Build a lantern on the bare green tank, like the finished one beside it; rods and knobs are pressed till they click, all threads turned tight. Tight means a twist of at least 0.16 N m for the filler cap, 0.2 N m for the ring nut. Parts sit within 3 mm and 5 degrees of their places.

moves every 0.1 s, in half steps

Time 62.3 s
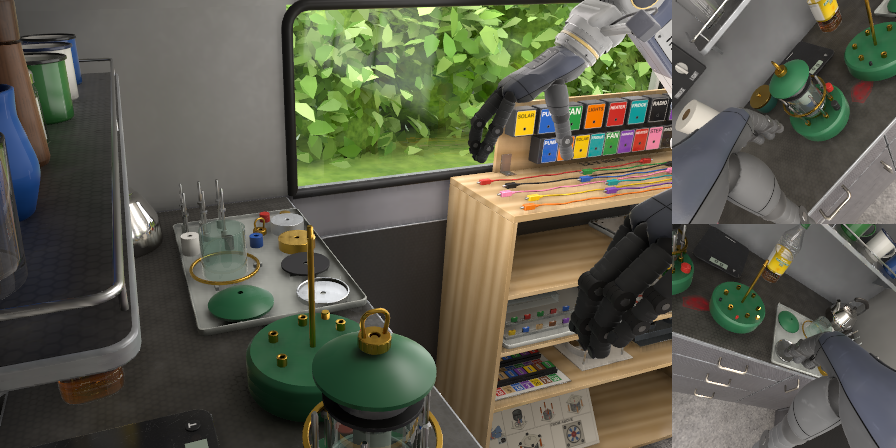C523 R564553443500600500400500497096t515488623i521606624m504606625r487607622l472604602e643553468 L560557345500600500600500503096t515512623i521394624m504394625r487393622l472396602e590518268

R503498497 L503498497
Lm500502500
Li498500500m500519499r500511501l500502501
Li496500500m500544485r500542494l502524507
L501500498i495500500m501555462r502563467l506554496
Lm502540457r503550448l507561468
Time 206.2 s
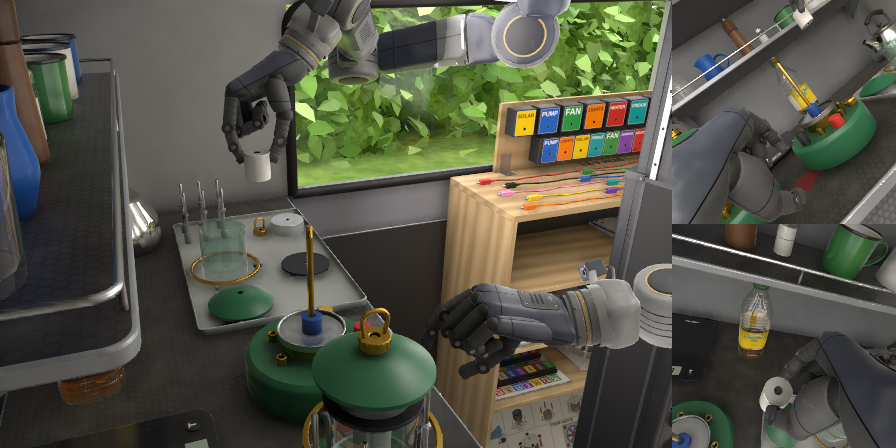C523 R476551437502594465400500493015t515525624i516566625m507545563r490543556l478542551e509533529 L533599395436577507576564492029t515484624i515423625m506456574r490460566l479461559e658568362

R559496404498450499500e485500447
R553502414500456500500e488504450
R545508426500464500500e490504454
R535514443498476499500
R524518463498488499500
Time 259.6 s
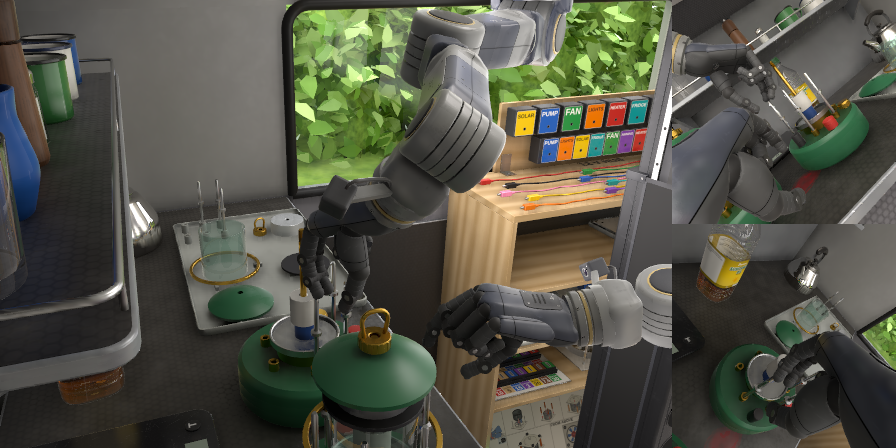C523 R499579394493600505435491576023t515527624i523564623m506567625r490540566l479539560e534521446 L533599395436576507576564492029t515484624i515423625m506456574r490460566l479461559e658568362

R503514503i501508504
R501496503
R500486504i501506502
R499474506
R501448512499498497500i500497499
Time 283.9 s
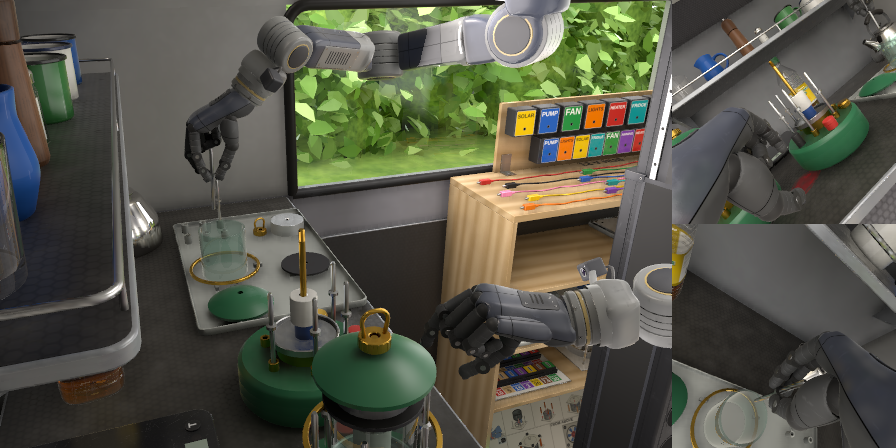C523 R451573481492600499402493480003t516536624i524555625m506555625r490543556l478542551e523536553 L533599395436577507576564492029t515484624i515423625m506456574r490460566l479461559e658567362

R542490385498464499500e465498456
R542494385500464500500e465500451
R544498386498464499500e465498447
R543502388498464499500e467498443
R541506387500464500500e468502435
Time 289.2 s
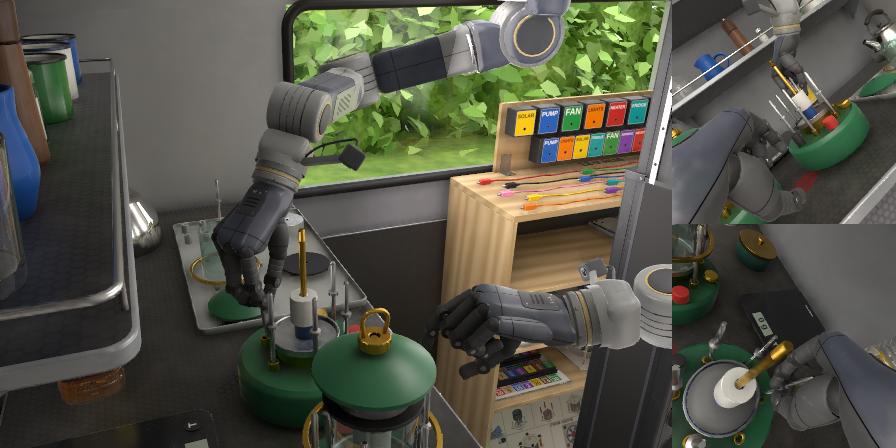C523 R477590412505600499440502420003t516539623i524557625m506557624r490542559l479540553e507542511 L533599395436577507576564492029t515484624i515423625m506456574r490460566l479461559e658567362

R501484503i500511501m500512501r500499503
R502470501i499507500m500508501r500500502l500500502e494478499
R504456502498502504500i499504500r500500502l501500502
R505450504496502509500r500500502
R505452509497500512500r500500502l500500502
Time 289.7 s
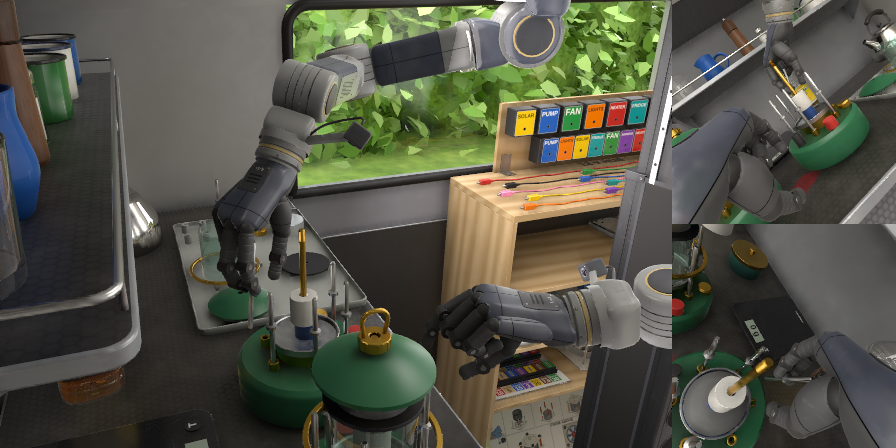C523 R477581412501600497438498421027t515528624i524570625m506570626r490541565l479539558e506537512 L533599395436577507576564492029t515484624i515423625m506456574r490460566l479461559e658567362

R506460516497500512500i500499500m500499500l500500502
R508476526i500498500r500499501
R507494532m500498500
R505502522i500498500
R503504508i500498500m501498500
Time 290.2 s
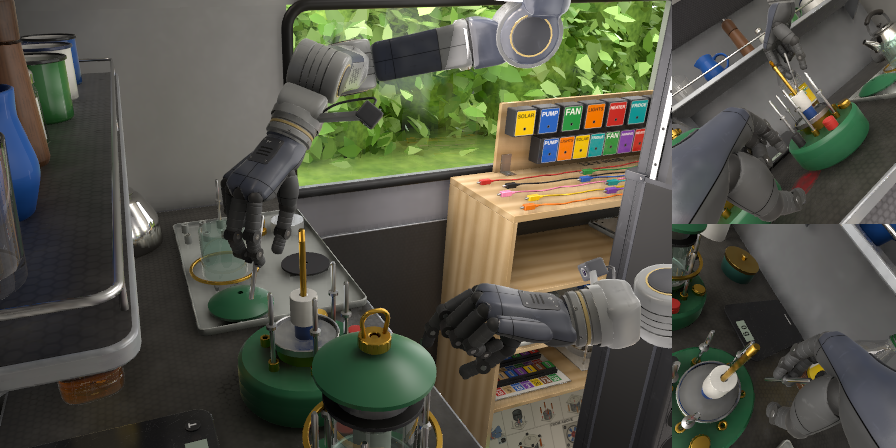C523 R478576418496600495438494422026t515527624i524568626m506568625r490540566l478539560e507536519 L533599395436577507576564492029t515484624i515423625m506456574r490460566l479461559e658567362

R502506501
R500508500i500498500
R502516501m500499500e501502503
R504522502
R503522503i499499499
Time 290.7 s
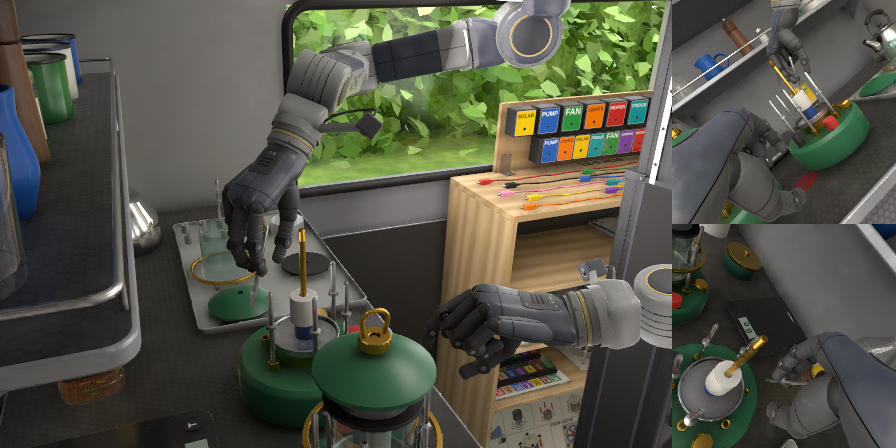C523 R479580418496600496438494421023t515527624i524566626m507566625r490540566l478539560e507538519 L533599395436577507576564492029t515484624i515423625m506456574r490460566l479461559e658567362

R503518503
R503510503
hold
Ri500501500
hold
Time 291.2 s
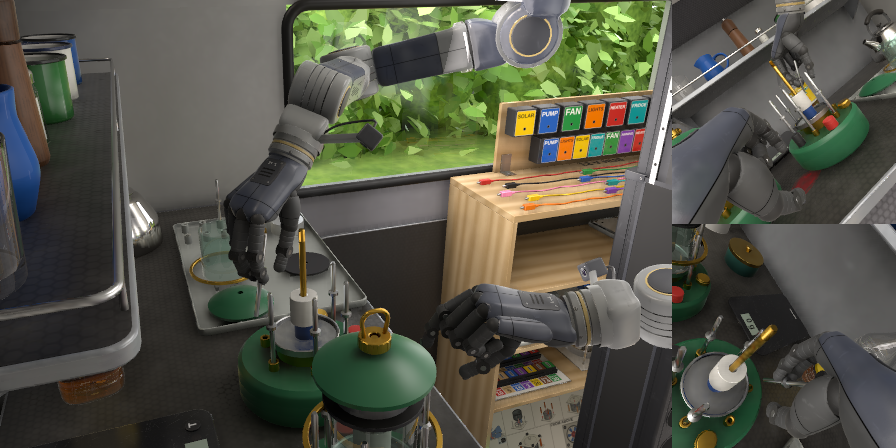C523 R479583418496600496438494422023t515527624i523566625m507566625r490540566l478539560e508539519 L533599395436577507576564492029t515484624i515423625m506456574r490460566l479461559e658567362

Rm499501499
R502496501
R502488501i500500501m500501500
R502480501
R502476501
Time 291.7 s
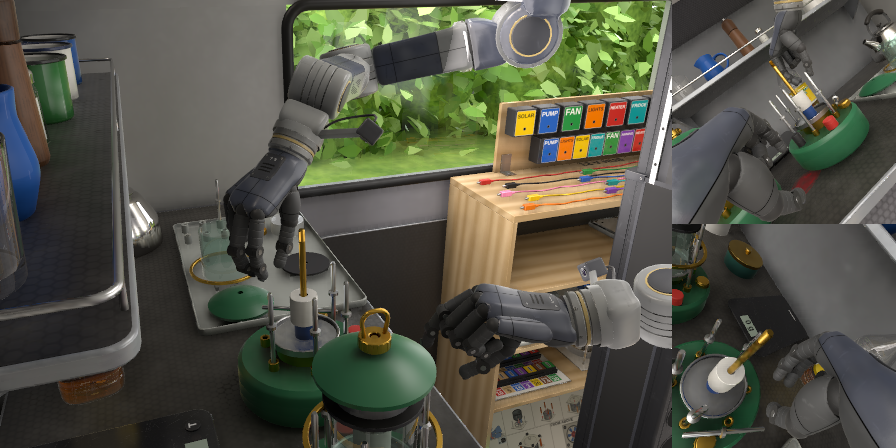C523 R479581418496600495438494422024t515527624i523567626m506567625r490540566l478539560e508538519 L533599395436577507576564492029t515484624i515423625m506456574r490460566l479461559e658567362

R502476501
R502478501
R502480501
R501488503
hold
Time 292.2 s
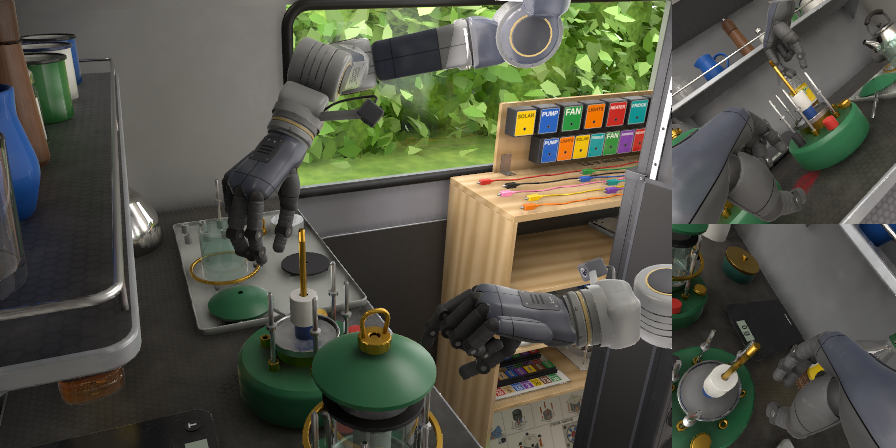C523 R479576418496600496438494422024t515527624i523566626m506567625r490540566l478539560e507536519 L533599395436577507576564492029t515484624i515423625m506456574r490460566l479461559e658567362

R501498503
hold
hold
hold
Rt500495501i500507501m499495497
Rt500483502i498520502m499483484
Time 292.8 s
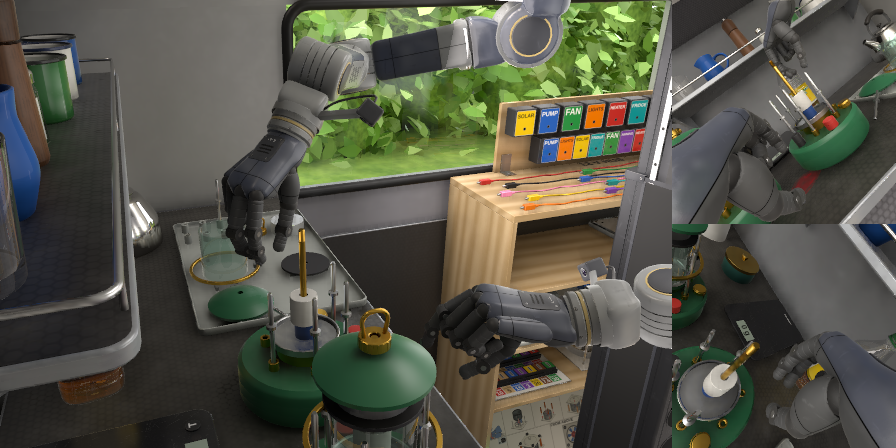C523 R479576418496600496438494422027t515525625i523571627m506564623r490540566l478539560e507536519 L533599395436577507576564492029t515484624i515423625m506456574r490460566l479461559e658567362

Rt500470501i496532500m499480469
Rt500467498i495530497m500484459
Ri494519496m501493470
Rt500489497m501499484
Rm501500493
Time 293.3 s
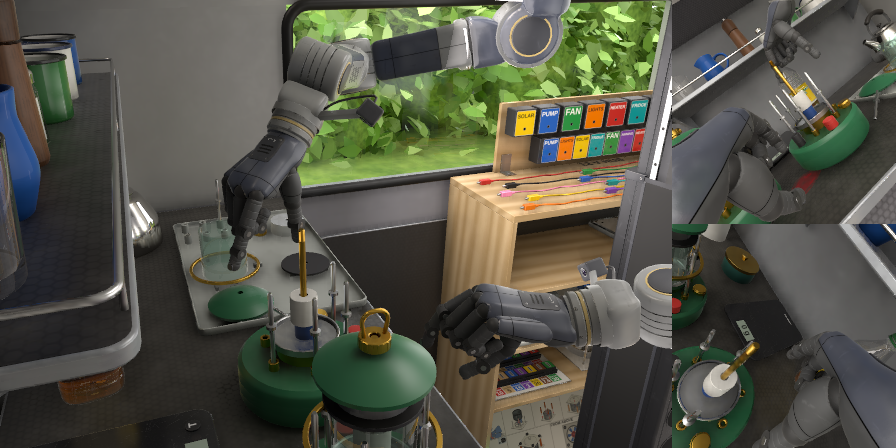C523 R479576418496600496438494422070t515490623i516605624m506544578r490540566l478539560e507536519 L533599395436577507576564492029t515484624i515423625m506456574r490460566l479461559e658567362

Rm500500496
hold
hold
hold
R501502522t500510502i499489502
R499512546t500517502i499482502e510504540
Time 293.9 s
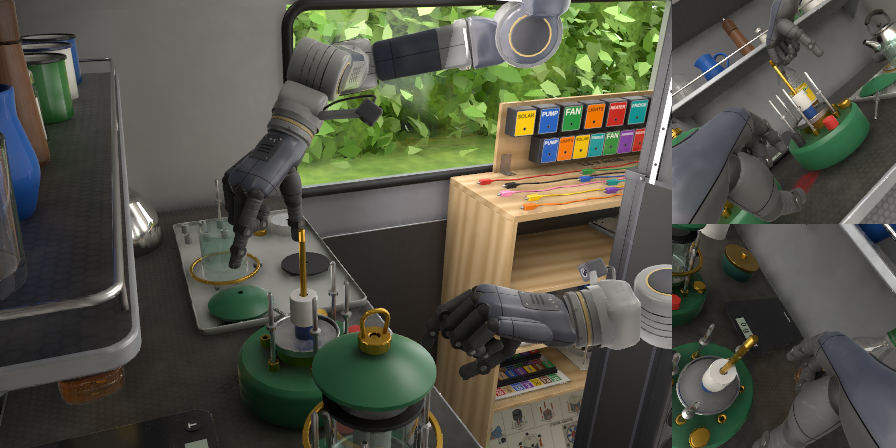C523 R478576421496600496438494422063t515493624i515599625m506544574r490540566l478539560e507537521 L533599394436577507576564492029t515484624i515423625m506456574r490460566l479461559e658567362

R500542562503502499500t500515501
R502574567504502495500t500510500i500489500
R508590563504502495500t500509500i500490500
R514588555503502497500t500512500i500489500e530540540
R518578541503502497500t500511500i500489500
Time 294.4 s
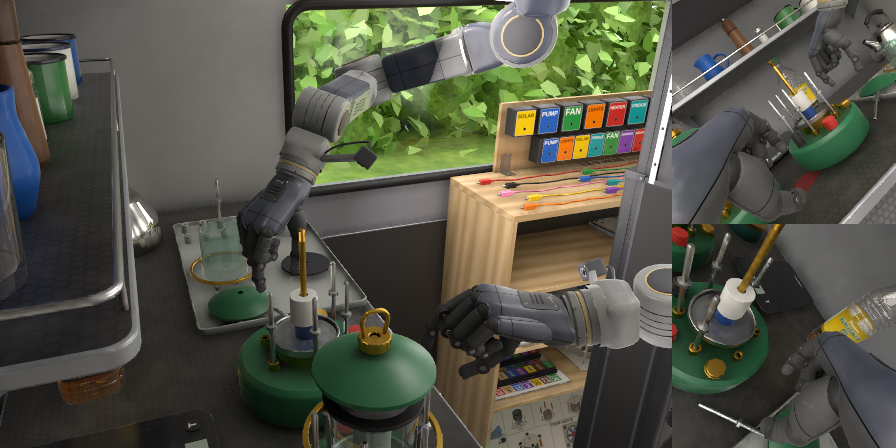C523 R480597438499600499437498423032t515514625i515578626m506544574r490540566l478539560e515546535 L533600395436577507576564492029t515484624i515423625m506456574r490460566l479461559e658567362

R521566532503502497500t500509500i500488500
R520550523t500509500i500494500
R517536516t500509500i500493500
R511520509t501502499i501494499
R505506502t501506498i501488498m500500498r500500498l501500498
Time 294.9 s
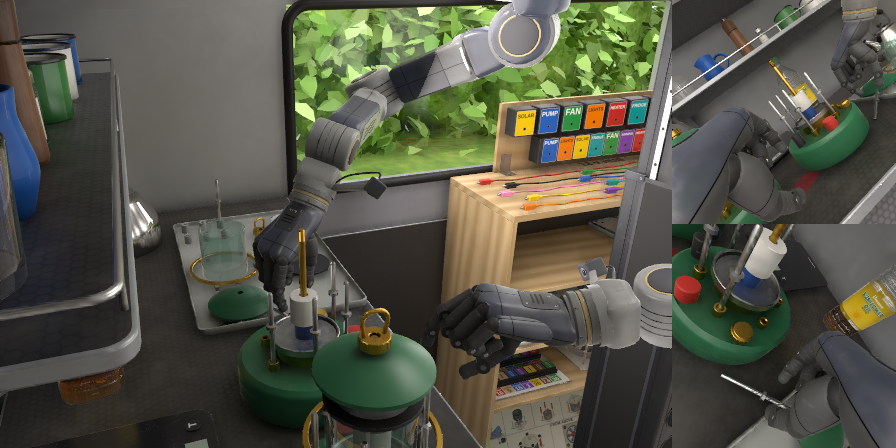C523 R484608442500600500436500423015t515524624i516566625m506543574r490540566l478539560e520553539 L533599395436577507576564492029t515484624i515423625m506456574r490460566l479461559e658567362

Rt500502499i500497499m500501500r500501500l501500500
Rt500507499i500495499m500500499r500500499l500500499
R500500500t499500501i499505501m500500501r500500501l500500501
R500516500t500501500i500499500
R503532499500502500500t500498501i500504501m500500501
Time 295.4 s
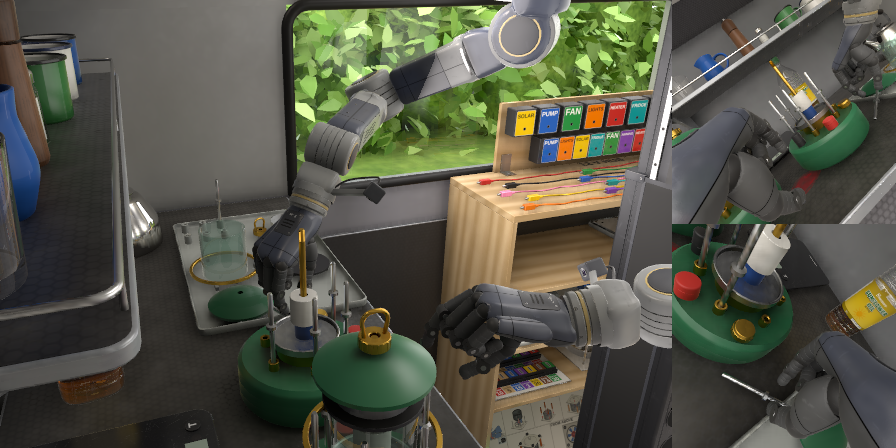C523 R484611442500600500436500423010t515528624i515563625m506544574r490540566l479539559e521554539 L533599395436577507576564492029t515484624i515423625m506456574r490460566l479461559e658567362

R503534499i500502500e503512493
R503524499
R502516501
R502510501
hold
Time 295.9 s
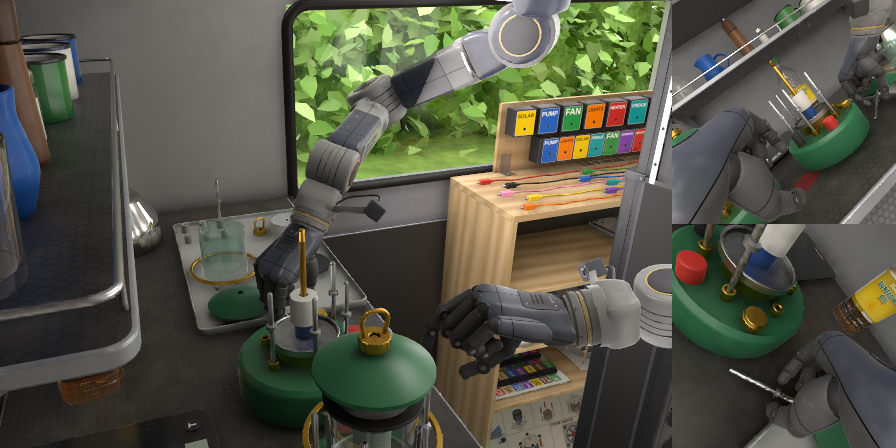C523 R484617442500600500435500424012t515527624i516566625m506544574r490540566l479539560e522557538 L533599395436577507576564492029t515484624i515423625m506456574r490460566l479461559e658567362

R502502501
hold
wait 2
Rt500506500i500497501
hold
Rt500506500i500496500
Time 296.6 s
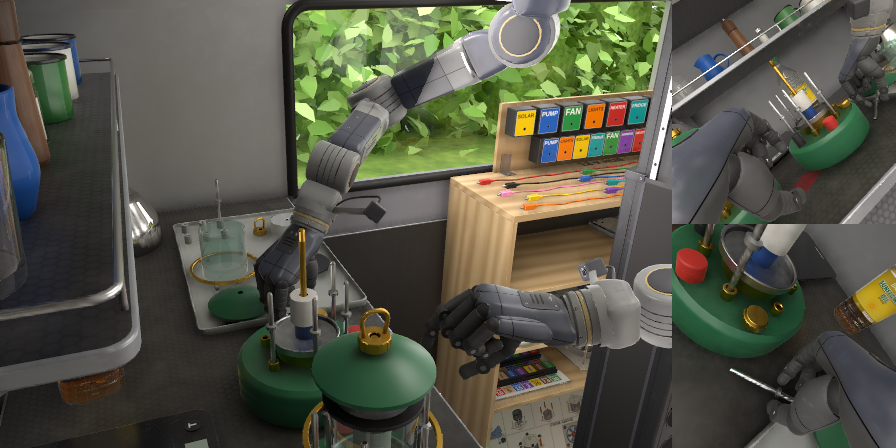C523 R484617442500600500435500424007t515531625i516564626m506544574r490540566l479539560e522557538 L533599395436577507576564492029t515484624i515423625m506456574r490460566l479461559e658567362

Rt500505500i500493500
Rt500505500
Rt500505500i501494500
Rt500503499i501495498
Rt501507497i502491496m500500498r500500498l500500499
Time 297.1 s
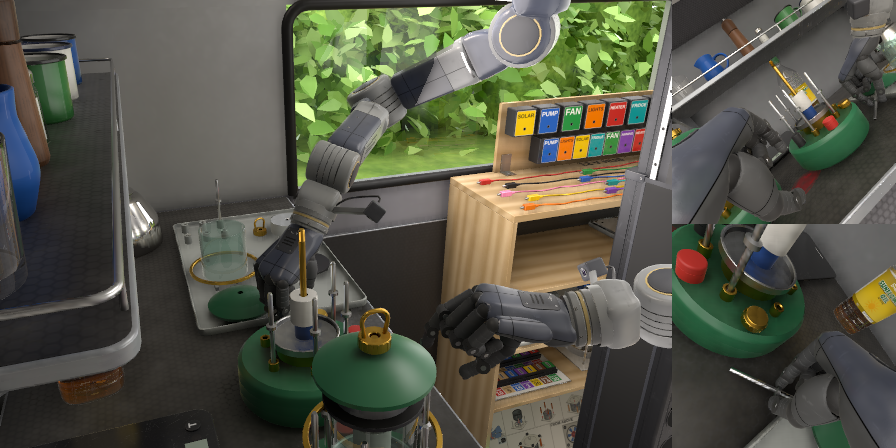C523 R484617442500600500435500424001t515535625i516559627m506544574r490540566l479539560e522557538 L533599395436577507576564492029t515484624i515423625m506456574r490460566l479461559e658567362

Rt501512495i502488495m500500497r500500497l500500497
Rm500500497l501500497
Rm500500497r500500497
Rm500500497r500500497l501501498
Rm500500497l500500498
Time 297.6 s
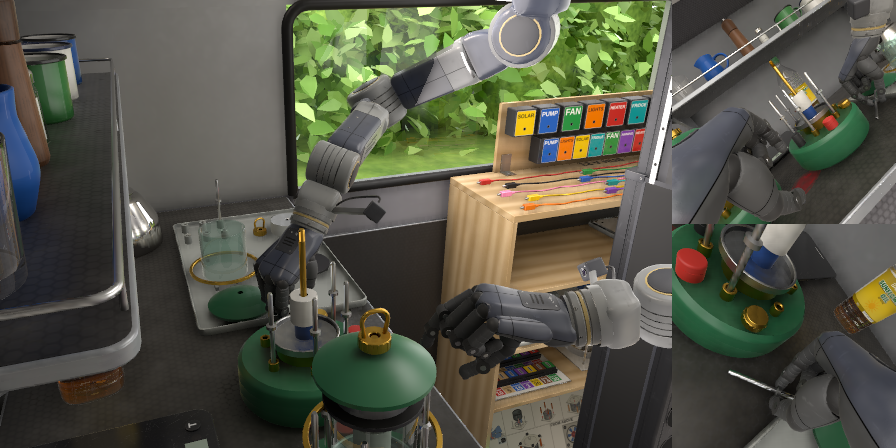C523 R484617442500600500435500424000t515535624i516558625m506544570r490540562l479540556e522557538 L533599395436577507576564492029t515484624i515423625m506456574r490460566l479461559e658567362

Rm500500497r500500497l500500498
Rt502511497m500500497l500500498
R502496501m500500497r500501497l500501498
R502494501
R502488501t501512496m500500497r500501498l500501498
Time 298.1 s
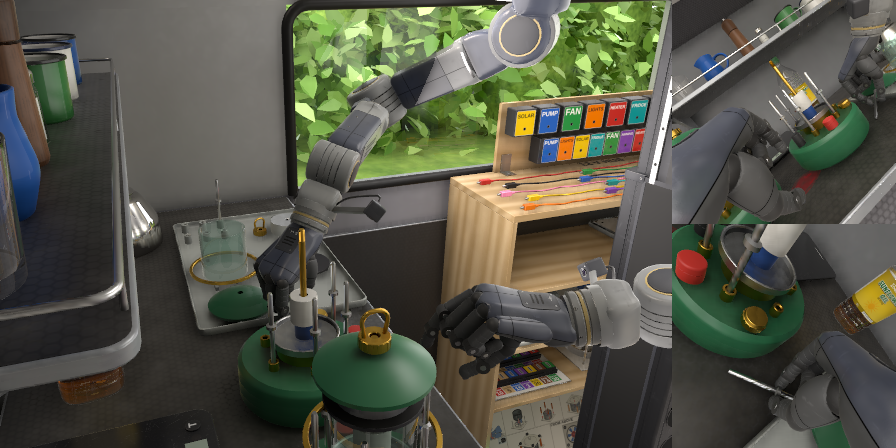C523 R484616442500600500435500424001t515535624i516558625m506544565r490541558l479540553e522557538 L533599395436577507576564492029t515484624i515423625m506456574r490460566l479461559e658567362

R502482501
R501480507500510500500
R505478518501530498500m500501499r499501499l500501499
R507482523499546497500
R506486520498554499500e513528491
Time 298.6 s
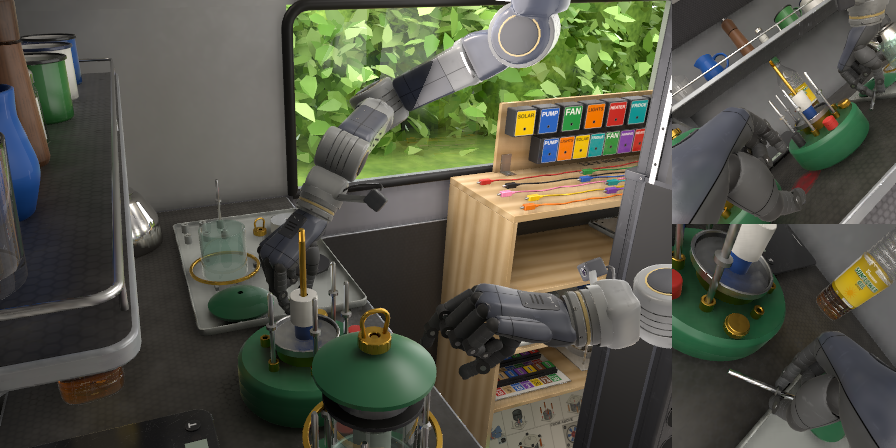C523 R484611445501600500421501438001t515535624i516558625m506545563r490542556l478542551e524559538 L533599395436577507576564492029t515484624i515423625m506456574r490460566l479461559e658567362

R504490520498558499500t502512497r500502499e508526482
R505494518499558497500e505526474
R505494518499558497500e505526469
R506494520498558499500e503524469
R506494520498556499500e502520468
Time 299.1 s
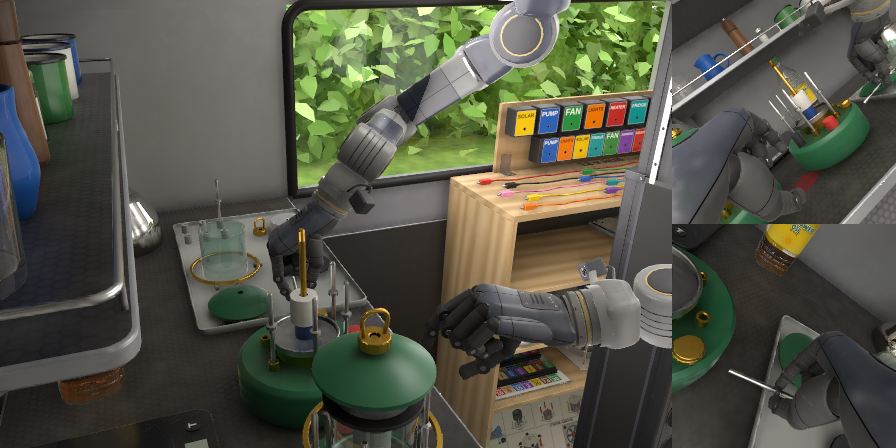C523 R485610450502600497401502485001t515535625i516558625m506545563r490543556l478542551e526566532 L533599395436577507576564492029t515484624i515423625m506456574r490460566l479461559e658567362

R506496520498556499500e499518464
R506496520498558499500
R506496520498558499500
R506498520498556499500
R506498520498556499500e499510464
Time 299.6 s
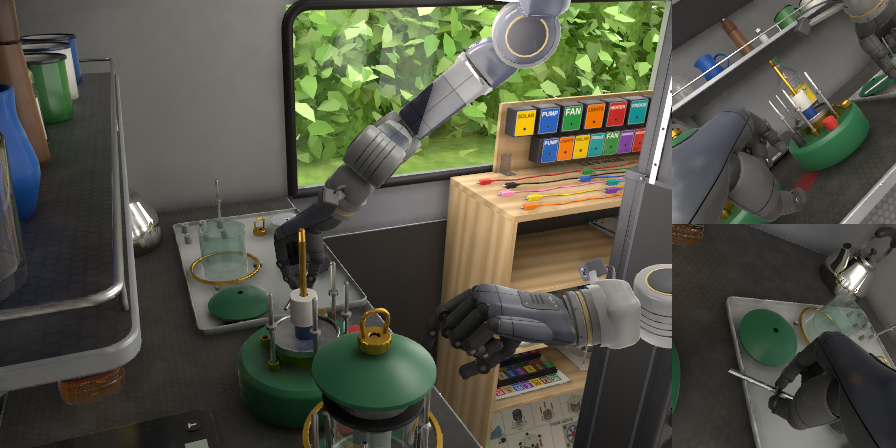C523 R487609456500600494410503544001t515535625i516558625m506545563r490543556l478542551e527572522 L533599395436577507576564492029t515484624i515423625m506456574r490460566l479461559e658567362

R506498520498558499500e498506466
R506498520497558501500e501508465
R507500519497552501500e473476483
R506500516497546501500e438430500
R502498519499546502500e437416504
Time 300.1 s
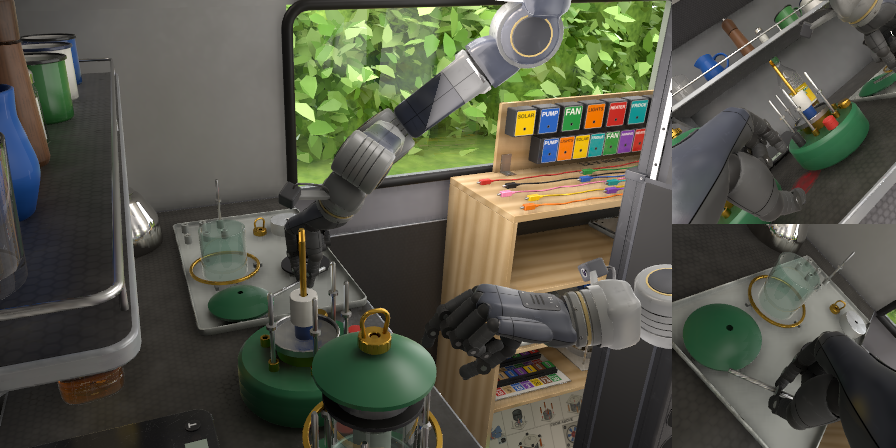C523 R488609460496600492444504583001t515535625i516558625m506545563r490543556l478542551e521566517 L533599395436577507576564492029t515484624i515423625m506456574r490460566l479461559e658567362

R503500521497550501500e452428495
R505502522497556501500e464442492
R508504521497558501500e474456490
R508508521497554501500t502512496i501490497e484470493
R505518522499538502500e493482501
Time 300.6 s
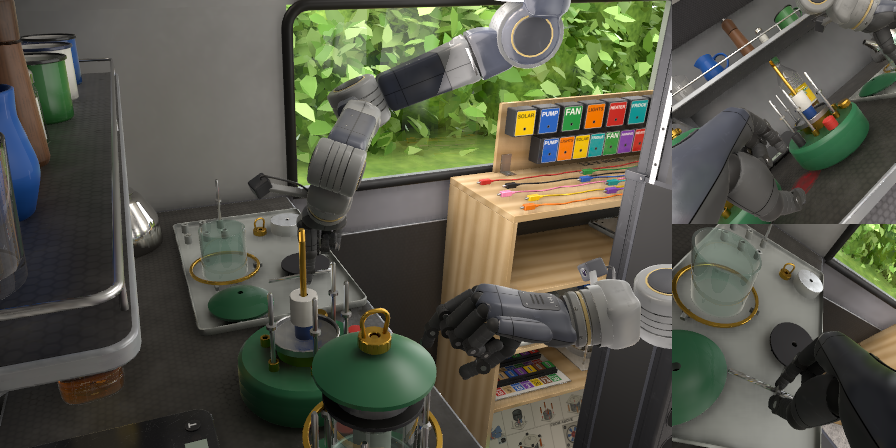C523 R489610466491599494492506600001t516535625i516558625m506545563r490543556l478542551e512552516 L533599395436577507576564492029t515484624i515423625m506456574r490460566l479461559e658567362

R505526522500518500500e501498507
R504518515e503504508
hold
R502500501
hold
hold
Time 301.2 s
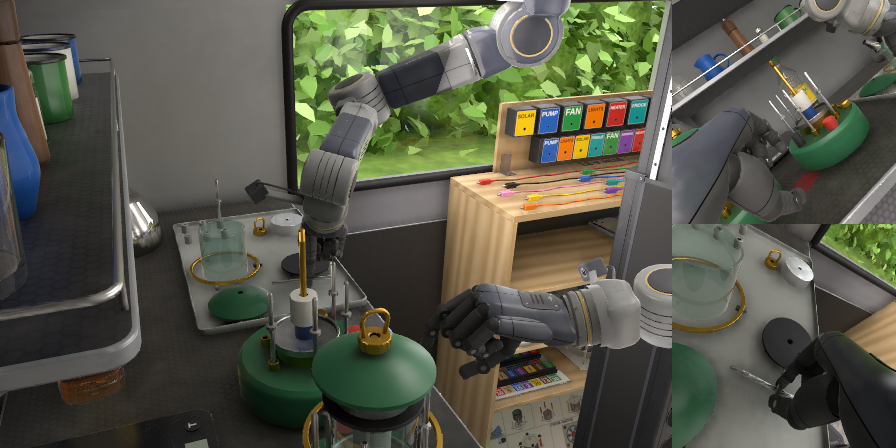C523 R489614469490599494500506600001t516536624i516559626m506545563r490543556l478542551e512552517 L533599395436577507576564492029t515484624i515423625m506456574r490460566l479461559e658567362

hold
R502504501
R502512501
R502512501
R502508501
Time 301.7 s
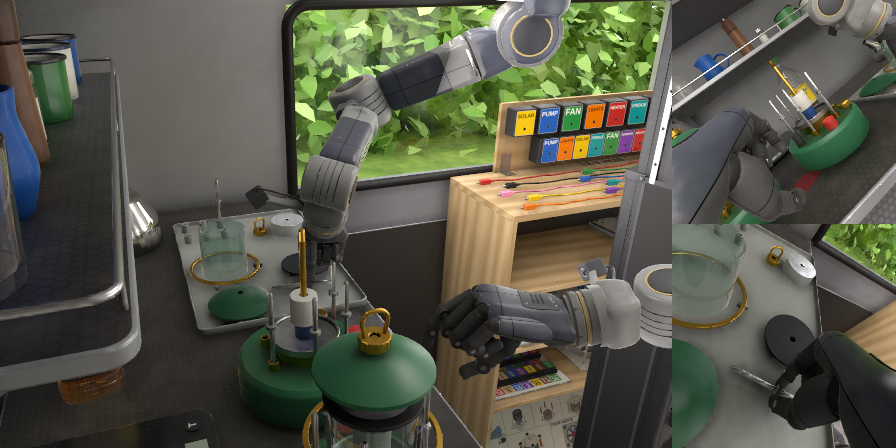C523 R489616469490599494500506600001t516536624i516559626m506545563r490543556l478542551e512553517 L533599395436577507576564492029t515484624i515423625m506456574r490460566l479461559e658567362

R502506501
hold
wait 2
R500500500500500500500
hold
R501500503
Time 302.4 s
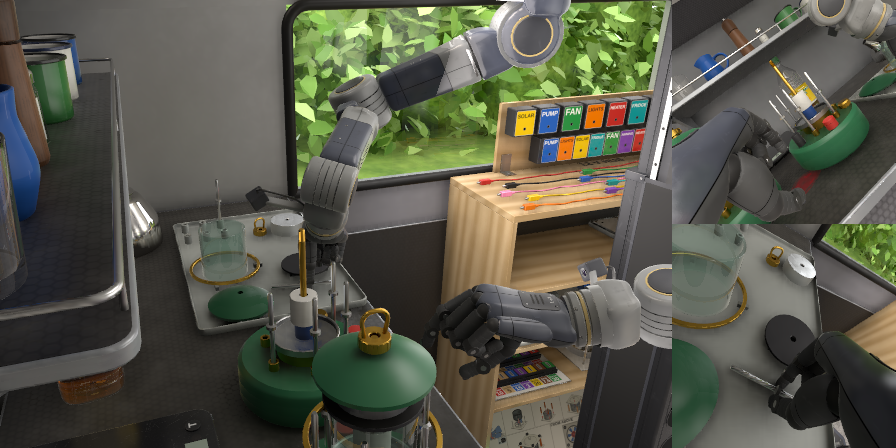C523 R489617469490599495500505600001t516536624i516559626m506545563r490543556l478542551e512553517 L533600395436577507576564492029t515484624i515423625m506456574r490460566l479461559e658567362

hold
R502498501
hold
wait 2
R502502501500502500500t500508497i501492497
R502504501498504499500t500502499i500498499
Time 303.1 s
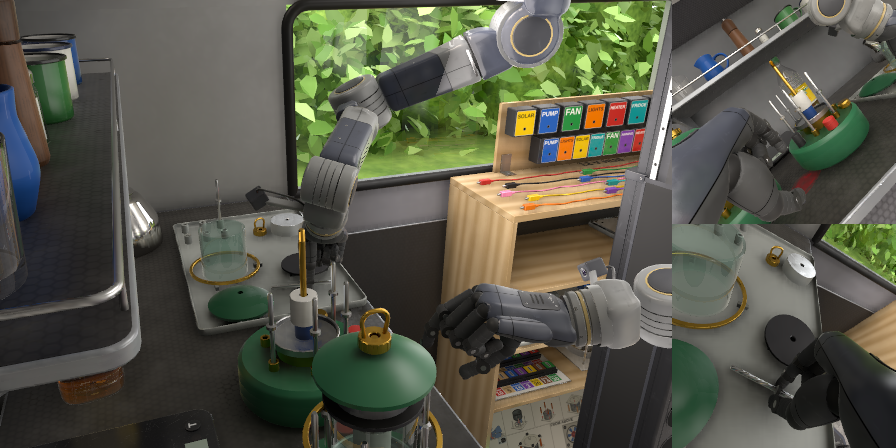C523 R489617469490599495501505600001t516536624i516558626m506545563r490543556l478542551e513553517 L533599395436577507576564492029t515484624i515423625m506456574r490460566l479461559e658567362

R502504501498500499500t500499500i500501500
Rt500498500i499503500
R502498501500498500500t500497500i499504500
R502490501t500497500i499506501m500500501
R502480501t500494500i499508500m500500502r500499502l500499501
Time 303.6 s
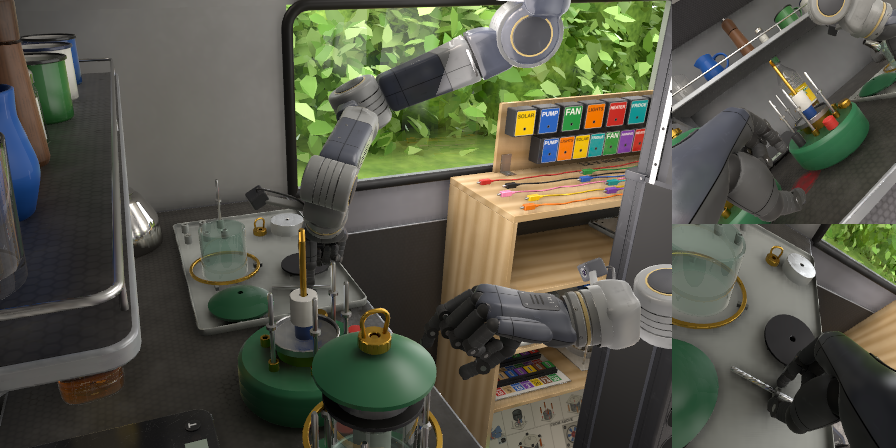C523 R489616469490599495500505600006t516532624i515561625m506545563r490543556l478542551e512553517 L533600395436577507576564492029t515484624i515423625m506456574r490460566l479461559e658567362

R502476501i500505500m500499507r500498506l501498505
R503484503m500499504r500498504l500498504
Rm500499507r500498506l501499506
R502498501i500499500m500500505r500499505
Rm500500505l501499504
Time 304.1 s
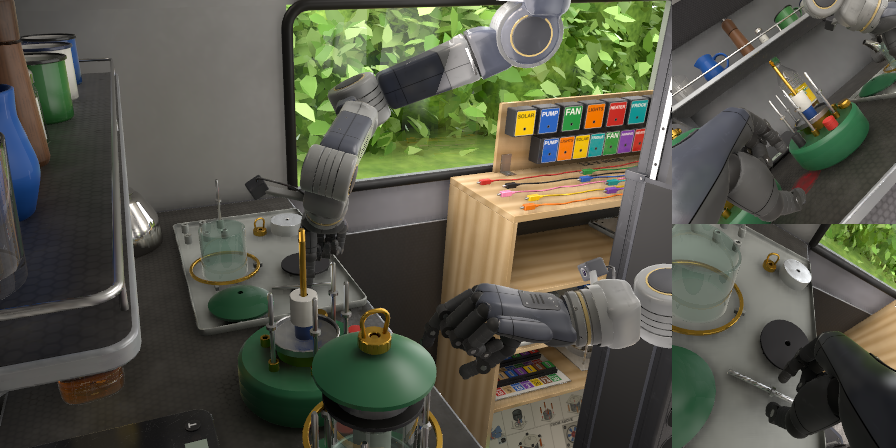C523 R489613469490599494500506600013t516527624i515568626m507543570r490540562l478540557e512552518 L533599395436577507576564492029t515484624i515423625m506456574r490460566l479461559e658567362

Rr500500502l500500502
Rr500500501l500500501
R502500501r500500501
R503500499
hold
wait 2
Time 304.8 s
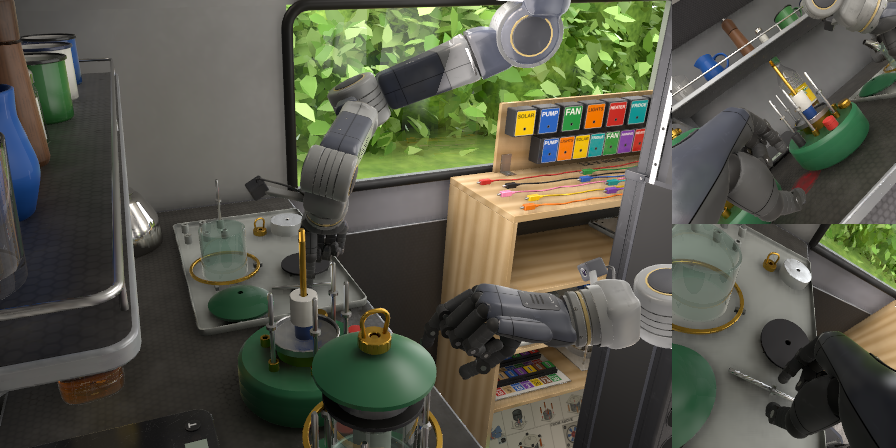C523 R489613469490599494500506600013t516527624i515567626m507544574r490540566l479539559e512552517 L533599395436577507576564492029t515484624i515423625m506456574r490460566l479461559e658567362

R499492502501478494500
R499486502501456487500e490472513
R499488502502448486500e489466515
R499492502504446486500e492470514
R497494501506444487500e492472512
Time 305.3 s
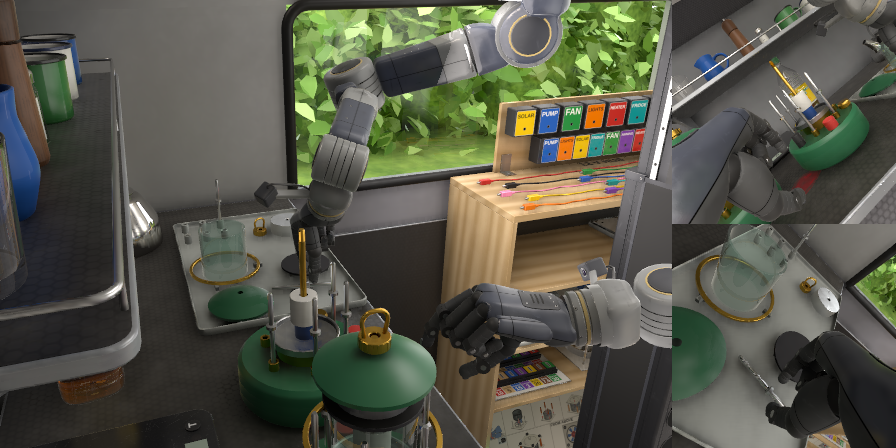C523 R489610469504600496459505591013t516527624i515567626m507544574r490540566l479539559e510546520 L533599395436577507576564492029t515484624i515423625m506456574r490460566l479461559e658567362

R498496499508442486500
R500498500510442487500
R501498498511444490500
R501496498513444491500e491468500
R501496498513444491500
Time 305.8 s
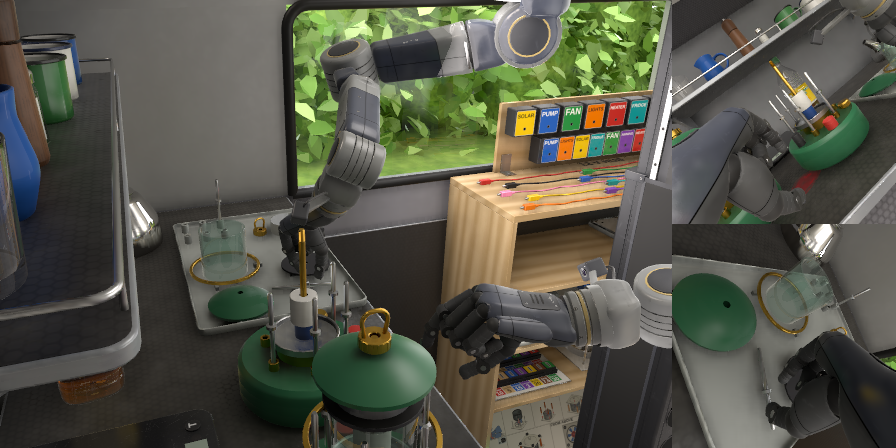C523 R489610469513599511420504560013t516527624i515567626m507544574r490540566l479539559e508538522 L533599395436577507576564492029t515484624i515423625m506456574r490460566l479461559e658567362

R502496496514444493500
R503498497513444495500e495468502
R503498499515444496500
R503496499517444497500
R505498498516444499500
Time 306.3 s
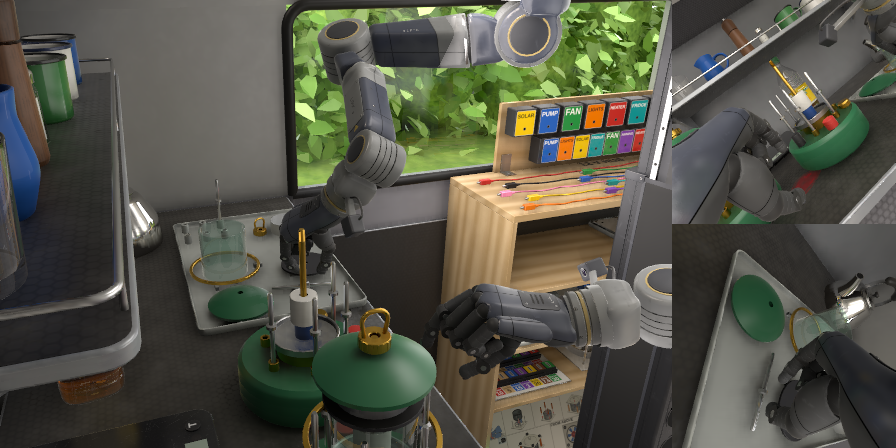C523 R489609469505594533400503505013t516527624i515567626m507544574r490540566l479539559e507530523 L533599395436577507576564492029t515484624i515423625m506456574r490460566l479461559e658567362

R506498501514444502500e498466505
R506498501514444504500
R507498499515444505500
R506498501515444505500
R506498501513444506500e502464510
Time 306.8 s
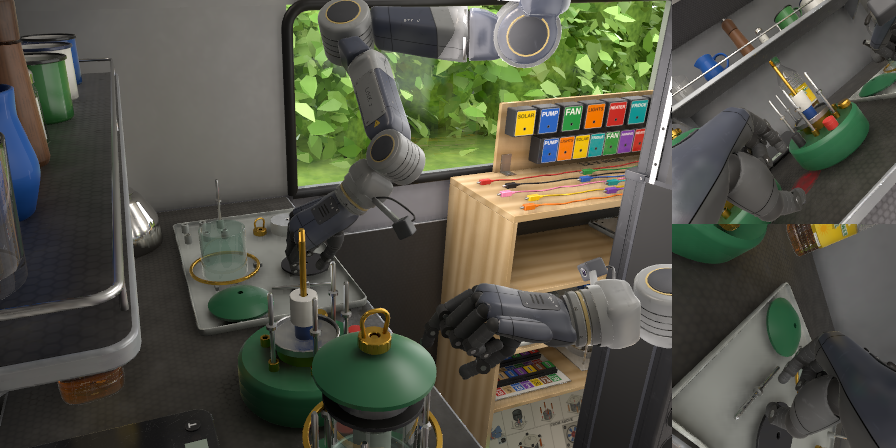C523 R489609469479588542412502452013t516527624i515567626m507544574r490540566l479539559e507522525 L533599395436577507576564492029t515484624i515423625m506456574r490460566l479461559e658567362

R505498502511444509500
R507498503510444511500e509482528
R509498504510444511500e519512555
R506498505510444511500e529528577
R504498506507444514500e533518577
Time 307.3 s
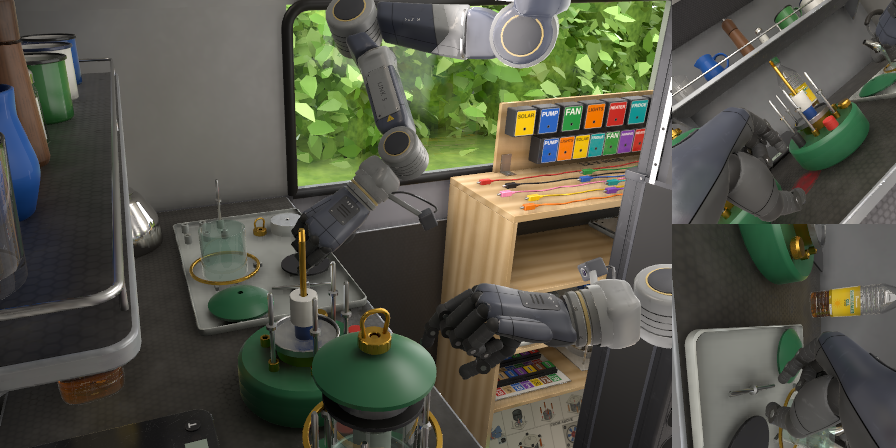C523 R490608469452581534445502416013t516527624i515567626m507544574r490540566l479539559e511520537 L533599395436577507576564492029t515484624i515423625m506456574r490460566l479461559e658567362

R504500506504444515500e541512574 Le498500499
R506498505502444514500e544504573
R506498507502446514500e554508573
R505504509500450513500
R503508508499458513500
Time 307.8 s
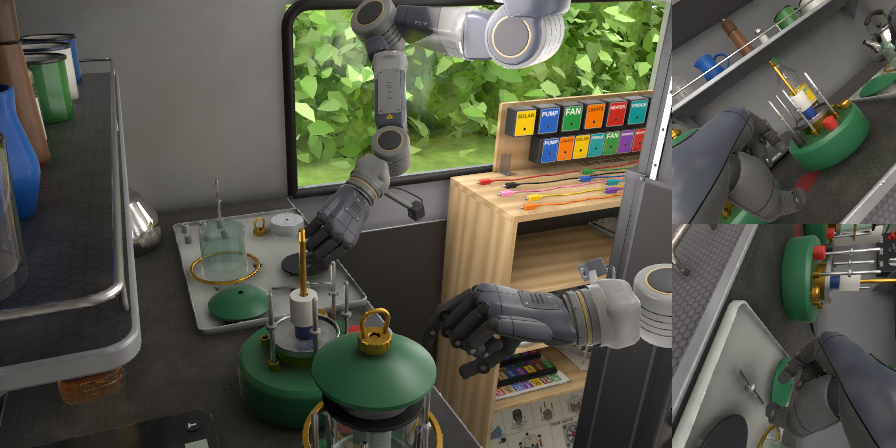C523 R490608470429571501498500400013t516527624i515567626m507544574r490540566l479539559e524523556 L533599395436577507576564492029t515484624i515423625m506456574r490460566l479461559e658567361

R504506506499476506500
hold
hold
hold
hold
hold
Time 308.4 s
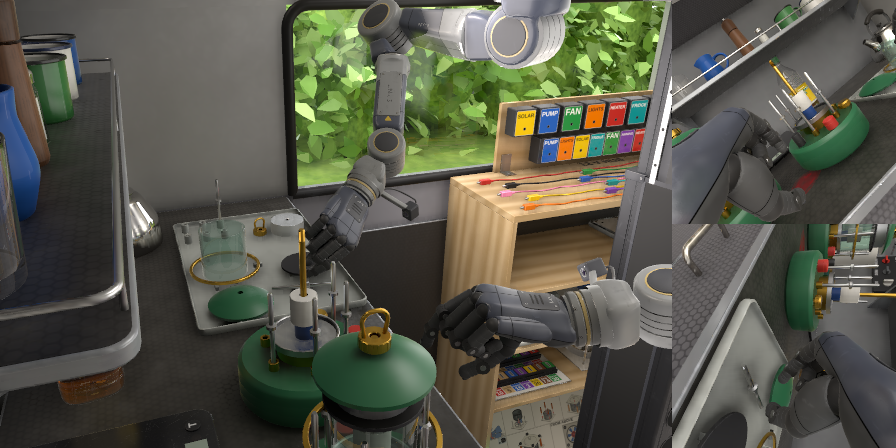C523 R490609470428570497505500400013t516527624i515567626m507544574r490540566l479539559e528525560 L533599395436577507576564492029t515484624i515423625m506456574r490460566l479461559e658567361

R500518500
R498538499499500502500
R498536499
R500524500
R502516501
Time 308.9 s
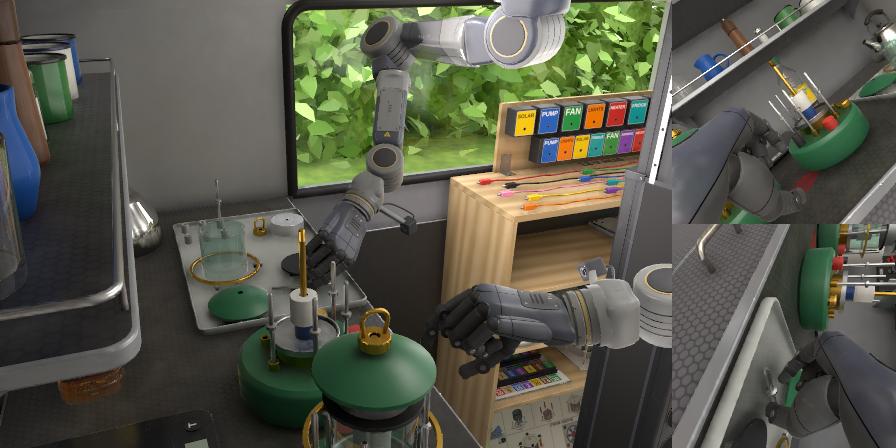C523 R489615470428569496505500400013t516527624i515567626m507544574r490540566l479539559e529533560 L533599395436577507576564492029t515484624i515423625m506456574r490460566l479461559e658567361

R504510502
hold
R502502501
Ri500499500
Rt501501500
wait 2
Rt501505500i501494500
hold
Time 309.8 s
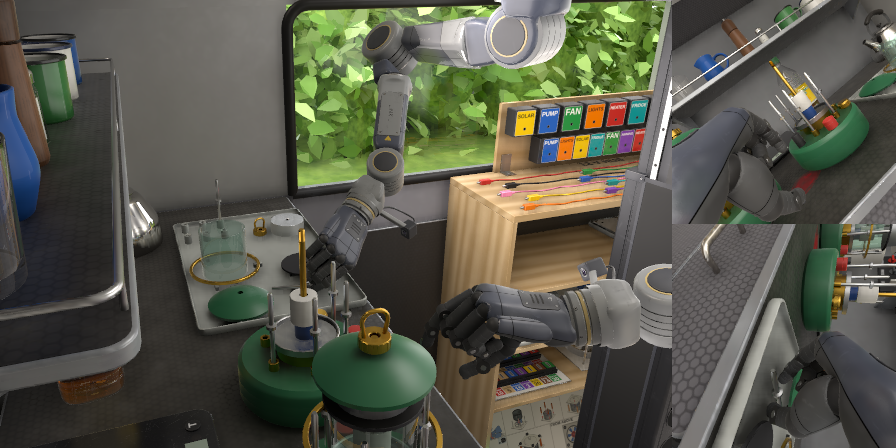C523 R489617470428569496505500400013t514527624i515567626m507544574r490540566l479539559e530535561 L533599395436577507576564492029t515484624i515423625m506456574r490460566l479461559e658567361

Rt501505500i501493500
Rt500505500i501492499
Ri501492499
R501504503t500505500i501492499
Rt500505500i501492500
